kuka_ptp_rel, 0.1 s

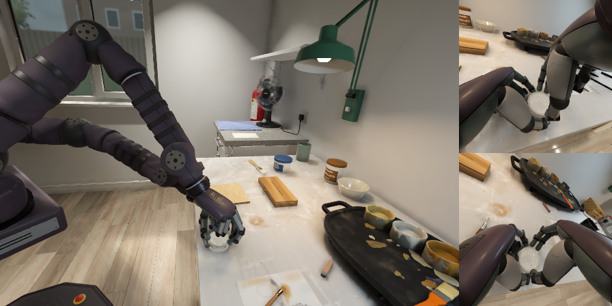R joints -17 45 -66 117 22 -1 21, 410 -581 36, -1 0 -100, 33 -94 -1, 45, tips 0 16 137, 26 76 141, 6 76 141, -9 35 60, -22 35 54. L joints -37 104 54 45 -55 16 39, 414 -581 12, -52 -56 -64, -73 68 0, 31, tips 17 -8 140, 15 -70 140, 7 -38 66, -9 -36 58, -23 -36 52. Torso joints 506. Camera 30 -852 458, 78 51 -35, 56 -83 4

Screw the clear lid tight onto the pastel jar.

R: PTP_REL {A1 -0.05, A2 -0.24, A3 0.04, A4 0.26, A5 -0.07, A6 -0.36, A7 -0.21}
R: GRIP(48.7)
L: GRIP(15.3)
L: SET_thumb({thumb_x -0.9, thumb_y 0.9, thumb_z -0.6})
